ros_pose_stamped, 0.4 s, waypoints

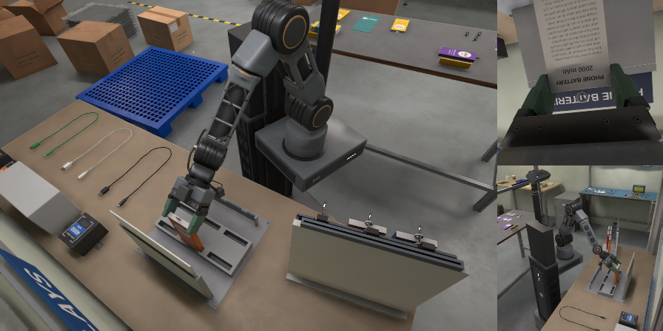R 137 -499 170, 30 -76 -58, 93 37 0, 78. Base. Camera 545 -506 786, -56 31 -77, 56 83 -7
pose: {position: {x: 0.1369, y: -0.4991, z: 0.1700}, orientation: {x: 0.499, y: 0.735, z: -0.257, w: 0.382}}
gripper: {position: 0.0775}
base: {forward: 0.0000, left: 0.0000, turn_left: 0.000}

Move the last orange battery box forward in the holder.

pose: {position: {x: 0.1271, y: -0.4742, z: 0.2052}, orientation: {x: 0.477, y: 0.749, z: -0.245, w: 0.389}}
gripper: {position: 0.0764}
